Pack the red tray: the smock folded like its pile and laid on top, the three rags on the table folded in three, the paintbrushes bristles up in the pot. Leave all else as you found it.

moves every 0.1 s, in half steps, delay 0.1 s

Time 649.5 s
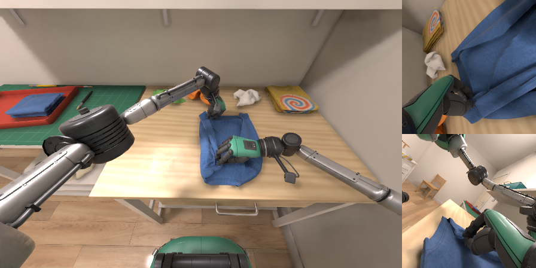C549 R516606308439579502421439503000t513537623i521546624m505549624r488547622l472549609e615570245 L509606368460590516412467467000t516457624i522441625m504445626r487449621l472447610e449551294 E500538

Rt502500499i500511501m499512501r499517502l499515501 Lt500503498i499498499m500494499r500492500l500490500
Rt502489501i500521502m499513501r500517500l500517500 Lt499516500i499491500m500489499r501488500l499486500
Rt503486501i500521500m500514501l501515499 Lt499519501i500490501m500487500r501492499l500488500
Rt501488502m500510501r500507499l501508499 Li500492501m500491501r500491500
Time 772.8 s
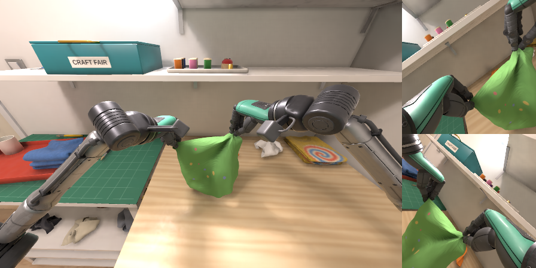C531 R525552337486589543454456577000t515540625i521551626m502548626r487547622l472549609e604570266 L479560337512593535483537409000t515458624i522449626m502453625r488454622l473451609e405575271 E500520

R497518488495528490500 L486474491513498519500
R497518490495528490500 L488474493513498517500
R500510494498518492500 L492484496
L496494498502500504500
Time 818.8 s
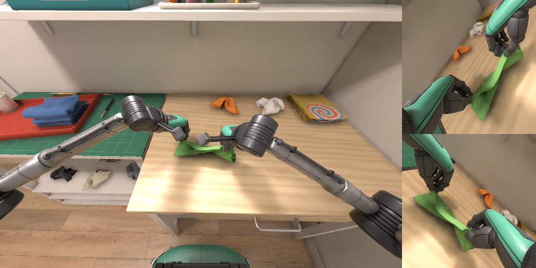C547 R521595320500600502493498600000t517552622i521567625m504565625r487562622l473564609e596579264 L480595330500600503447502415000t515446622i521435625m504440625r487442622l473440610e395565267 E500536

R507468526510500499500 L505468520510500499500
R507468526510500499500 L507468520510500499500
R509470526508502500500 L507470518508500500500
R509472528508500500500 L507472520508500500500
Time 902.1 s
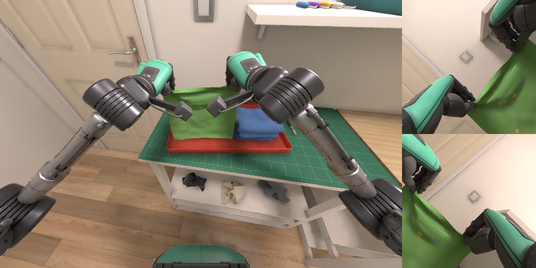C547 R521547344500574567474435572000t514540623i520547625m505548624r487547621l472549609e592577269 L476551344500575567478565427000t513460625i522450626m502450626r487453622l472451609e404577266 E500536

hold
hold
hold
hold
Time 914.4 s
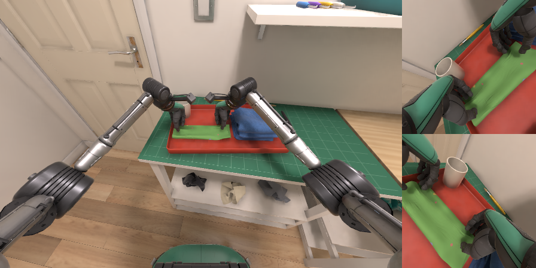C547 R521602361500599483474516595028t515525625i521568626m504568625r487568622l472570609e575574280 L475601357500598483478483404028t515474624i521432625m504432625r487432622l473430609e420574279 E500536

R499454488508500500500t500499500i500502500m500501500r500502500l500502500 L499454488508500500500t500501500i500498500m500499500r500499500l500498500
R501456484514500499500 L499456484514500499500i500499500
R499458480518500499500t500498500i500502500m500502500r500502500l500502500 L499458478518500499500t500502500i500498500m500498500r500498500l500498500
R499458476520500499500 L499460476520500499500
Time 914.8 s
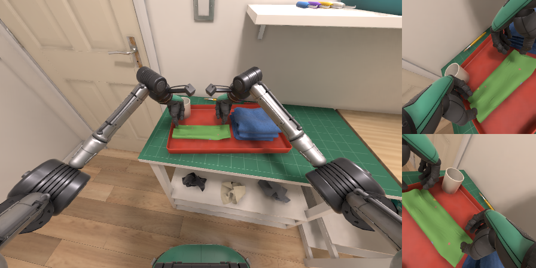C547 R521594359500599489474511596029t515525625i521569626m504569625r487570622l472572609e578574280 L476592355500599488478489403029t515475624i521431625m504431625r487431622l473428609e419574278 E500536

R499458476520500499500t500498500i500501500m500502500l500502500 L499458476520500499500t500502500i500498500m500498500r500498500l500498500
R499458476520500499500i500502500r500501500 L497458476520500499500t500502500
R499462476518500499500i500501500 L499462476518500499500e475496489
R497476484510500499500 L499476486512500499500
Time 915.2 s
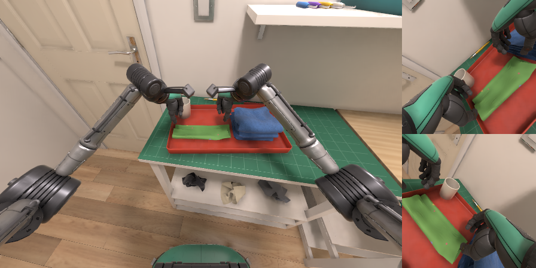C547 R521584354500600506474495596034t515523625i521571626m504571625r487571622l472574609e583576276 L475583350500600505478505403034t515477624i521429625m504429625r487429622l473426609e412574274 E500536

hold
R500500500500500500500 L500500500
hold
R500500500
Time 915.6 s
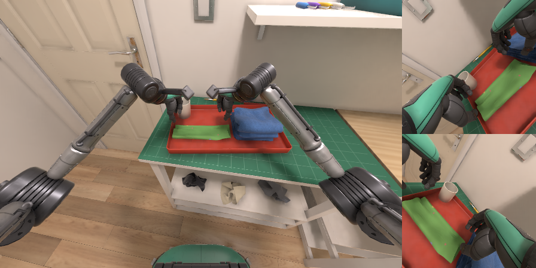C547 R521582353500600509474492596034t515523625i521571626m504571625r487572622l472574609e584576276 L476581349500600509478509403034t515478624i521429625m504429625r487428622l473426609e411574274 E500536

hold
hold
B499498500
B498493499
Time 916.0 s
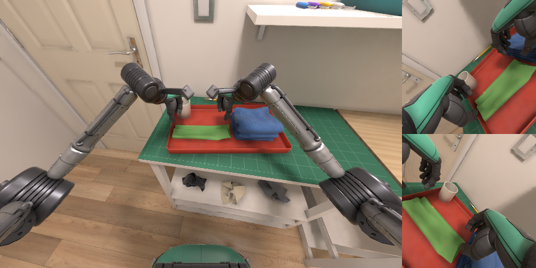C547 R521582353500600509474491596034t515523625i521571626m504571625r487572622l472574609e584576276 L476581349500600509478509403034t515478624i521429625m504429625r487428622l473426609e412574274 E500536

B496486497
B493478495
B490471493
B488464492
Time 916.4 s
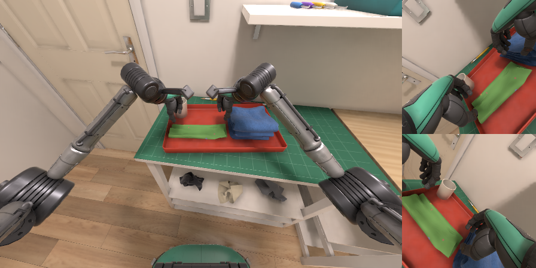C547 R521582353500600509474492596034t515523625i521571626m504571625r487572622l472574609e586576274 L476581349501600509478509403034t515478624i521429625m504429625r487428622l473426609e414574273 E500536

B486459491
B484454490
B483450488
B482447488
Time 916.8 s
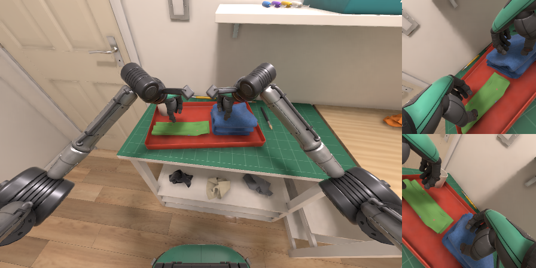C547 R521582353500600509474492596034t515523625i521571626m504571625r487572622l472574609e587576274 L476581349500600509478509403034t515478624i521429625m504429625r487428622l473426609e415574273 E500536

B482445488
B481444487
B481444487
B482446488
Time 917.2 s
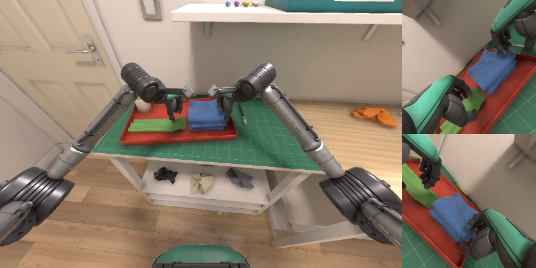C547 R521582353500600509474492596034t515523625i521571626m504571625r487572622l472574609e584576275 L476581349500600509478509403034t515478624i521429625m504429625r487428622l473426609e412574274 E500536

B483448488
B483451489
B485455490
B487460491
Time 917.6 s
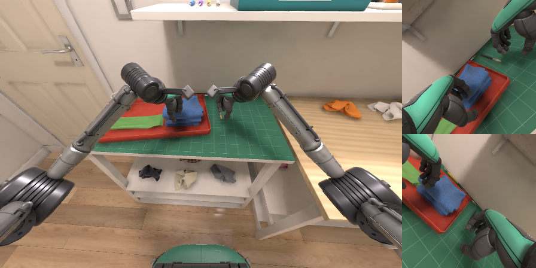C547 R521582353499600509474491596034t515523625i521571626m504571625r487572622l472574609e586576274 L476581349500600509478508403034t515478624i521429625m504429625r487428622l473426609e414574274 E500536

B489466492
B491473494
L496500500500500500500 B493480495
B496487497
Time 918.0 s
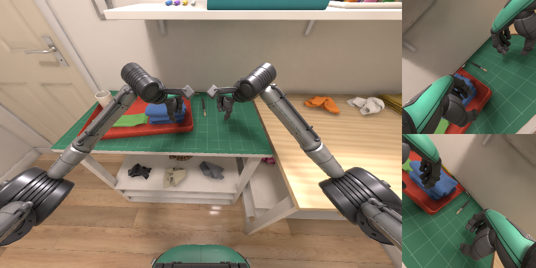C547 R521582353499600509474491596034t515523625i521571626m504571625r487572622l472574609e584576275 L475581349500600509478509403034t515478624i521429625m504429625r487428622l473426609e412574274 E500536

B498494499
B500495500
B500490500
B500481500
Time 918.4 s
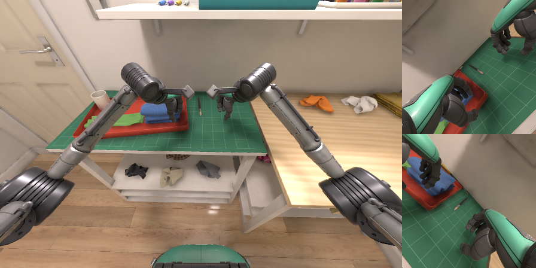C547 R521582353499600509474491596034t515523625i521571626m504571625r487572622l472574609e584576276 L476581349500600509478509403034t515478624i521429625m504429625r487428622l473426609e412574274 E500536

L508498500 B499472500
B500464500
B500457500
B500452500
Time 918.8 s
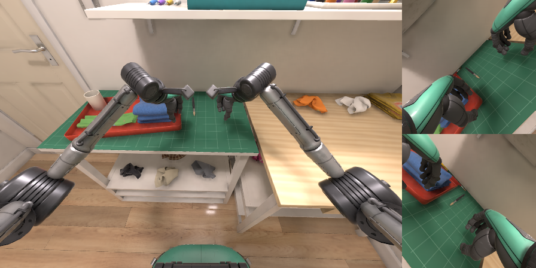C547 R521582353500600509474491596034t515523625i521571626m504571625r487572622l472574609e584576276 L476581350500600509478509403034t515478624i521429625m504429625r487428622l473426609e412574274 E500536

B499447500
B500442500
L502498498 B500438501
B500435501
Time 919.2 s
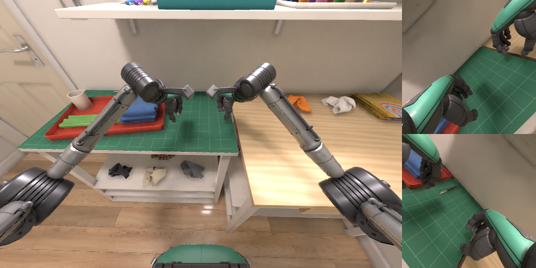C547 R521582353500600509474492596034t515523625i521571626m504571625r487572622l472574609e584576276 L476581350500600509478509403034t515478624i521429625m504429625r487428622l473426609e412574274 E500536

B499434500
B499433500
B499433500
B500434500
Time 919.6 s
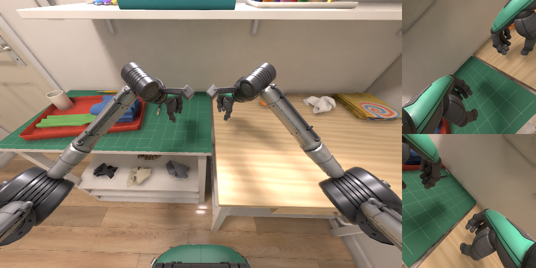C547 R521582353500600509474492596034t515523625i521571626m504571625r487572622l472574609e584576275 L476581349500600509478509403034t515478624i521429625m504429625r487428622l473426609e412574274 E500536

B500437500
B500440500
B500444500
B500449500
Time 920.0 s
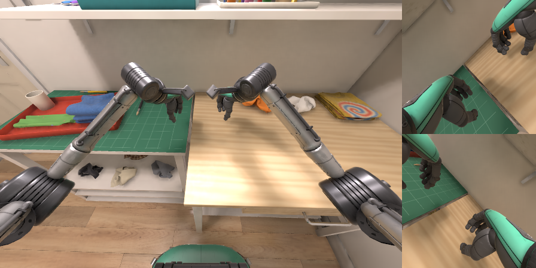C547 R521582353499600509474492596034t515523625i521571626m504571625r487572622l472574609e586576275 L475581349500600509478508403034t515478624i521429625m504429625r487428622l473426609e414574274 E500536

B499456500
B499462500
B500469500
B500477501
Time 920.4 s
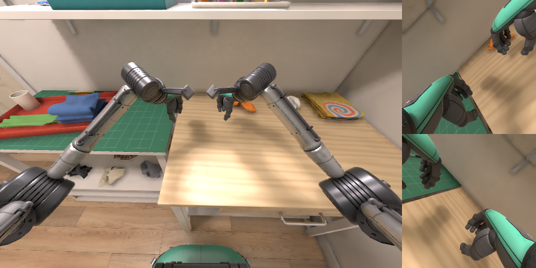C547 R521582353499600509474491596034t515523625i521571626m504571625r487572622l472574609e585576276 L475581349500600509478509403034t515478624i521429625m504429625r487428622l473426609e413574274 E500536

B500485500
B500492500
B501492500
B503482501
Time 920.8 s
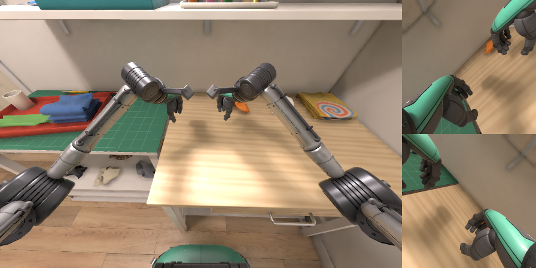C547 R521582353499600509474491596034t515523625i521571626m504571625r487572622l472574609e584576276 L475581349500600509478509403034t515478624i521429625m504429625r487428622l473426609e412574274 E500536

B505466501
B507453501
B508444500
B509441500
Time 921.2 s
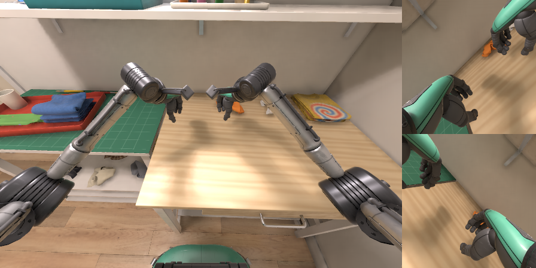C547 R521582353500600509474492596034t515523625i521571626m504571625r487572622l472574609e587576276 L476581349500600509478509403034t515478624i521429625m504429625r487428622l473426609e415574275 E500536

B508443501
B507450501
B506461501
B504475501
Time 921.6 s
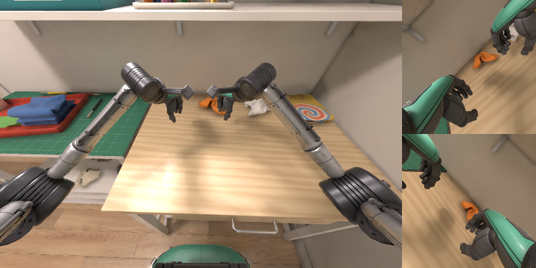C547 R521582353499600509474492596034t515523625i521571626m504571625r487572622l472574609e583576275 L475581349500600509478508403034t515478624i521429625m504429625r487428622l473426609e411574274 E500536

hold
hold
hold
hold
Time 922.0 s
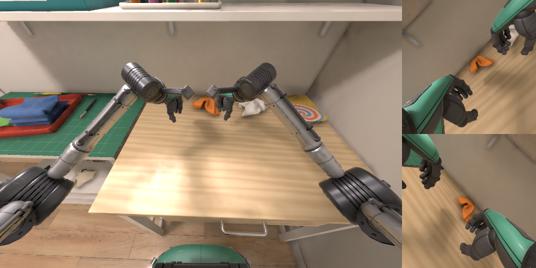C547 R521582353499600509474491596034t515523625i521571626m504571625r487572622l472574609e583576275 L475581349500600509478508403034t515478624i521429625m504429625r487428622l473426609e411574274 E500536

hold
hold
hold
hold
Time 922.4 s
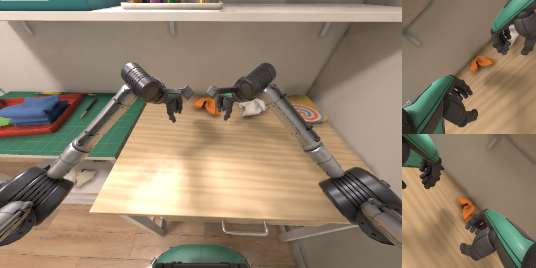C547 R521582353499600509474492596034t515523625i521571626m504571625r487572622l472574609e583576275 L475581349500600509478508403034t515478624i521429625m504429625r487428622l473426609e411574274 E500536

hold
hold
R500500504l500499500 L498498498500500498500r500499500
R499508524498502500500t500498500i500501500m500501500r500501500l500501500 L480494495496498490500
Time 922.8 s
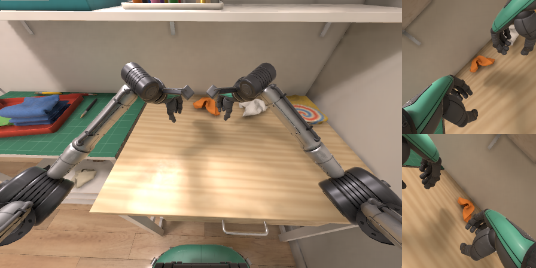C547 R521582353499600509474492596034t515523625i521571626m504571625r487572622l472574609e584576276 L476581349500600509478509403034t515478624i521429625m504429625r487428622l473426609e411574274 E500536

R496518548494504500500i500502500m500502500r500502500l500502500 L460488492489494479500t500501500i500499500m500499500l500499500
R495522560494506500500t500498500 L449486491487494473500
R495522562494506500500t500498500i500502500m500502500r500502500l500502500 L449486491487494473500t500501500i500499500r500499500
R499522562494506500500t500498500m500502500r500502500l500502500 L449488491487492475500
